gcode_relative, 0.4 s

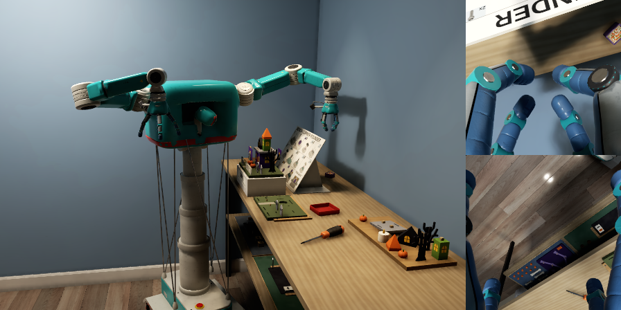R 381 -297 364, 0 1 -100, 29 96 1, 126, tips 0 -73 123, 72 0 123, 0 72 123, -72 0 123. L 343 590 307, -1 1 -100, -99 -14 1, 26, tips 0 20 123, 19 0 123, 0 -20 123, -20 0 123. Base. Camera 1901 -818 658, -85 47 -23, 48 87 0

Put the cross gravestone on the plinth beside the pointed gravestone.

T1 G91 G1 X1.1 Y0.6 Z0.2
T2 G91 G1 X-0.7 Y1.1 Z-0.4
M100 (base) -46.8 -9.2 9.3
